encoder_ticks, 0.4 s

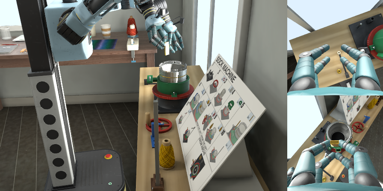R joints 133 24 -119 115 -80 97 51, 433 -169 1004, 27 -53 -80, -89 -45 1, 14, tips 19 -16 130, 19 14 131, -19 6 130, -19 -4 130. L joints 98 22 -94 96 -102 70 -43, 536 -14 939, 38 -21 -90, -49 -87 -1, 27, tips 19 22 131, 19 -21 131, -19 -21 131, -19 21 131. Torso joints 623. Base. Camera 179 -1334 1321, 12 90 -42, 99 -15 -4
3559,2317,696,3353,1136,3148,2623,14,19,-16,130,19,14,131,-19,6,130,-19,-4,130,3163,2303,973,3135,890,2841,1559,27,19,22,131,19,-21,131,-19,-21,131,-19,21,131,623,0,0,2048

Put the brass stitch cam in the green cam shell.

3456,2288,656,3418,1053,3089,2757,0,19,-3,125,19,-7,120,-19,-13,119,-19,17,118,3163,2303,973,3136,889,2840,1560,27,19,22,131,19,-21,131,-19,-22,131,-19,22,130,623,0,0,2048
